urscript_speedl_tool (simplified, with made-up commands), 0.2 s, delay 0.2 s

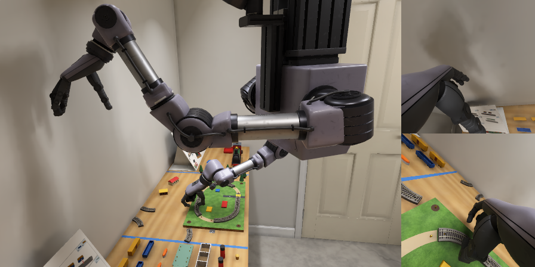R -69 712 1070, -2 100 3, -100 -2 4, 21, tips 15 22 109, 23 71 109, 5 43 73, -11 40 65, -27 37 59. L -310 122 653, 0 100 0, 97 0 24, 96, tips 15 12 123, 26 -105 124, 5 -106 125, -16 -106 122, -40 -102 103. Base. Camera 1606, -2 30 95, 100 5 0

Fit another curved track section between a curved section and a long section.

right: speedl(in_tool([0.050, 0.231, -0.030, -0.01, 0.04, -0.18]), a=5)
right: rq_move(202)
right: set_thumb([0.000, 0.000, 0.000])
right: set_index([0.000, 0.000, 0.000])
right: set_middle([0.000, -0.001, 0.005])
right: set_ring([0.000, 0.000, 0.000])
right: set_little([0.000, 0.000, 0.000])
left: speedl(in_tool([0.000, 0.000, 0.000, 0.00, 0.00, 0.00]), a=5)
left: rq_move(0)
left: set_thumb([0.000, 0.000, 0.000])
left: set_index([0.000, 0.000, 0.000])
left: set_middle([0.000, 0.000, 0.000])
left: set_ring([0.000, 0.000, 0.000])
left: set_little([0.000, 0.000, 0.000])
set_base([0.000, 0.000, 0.00])
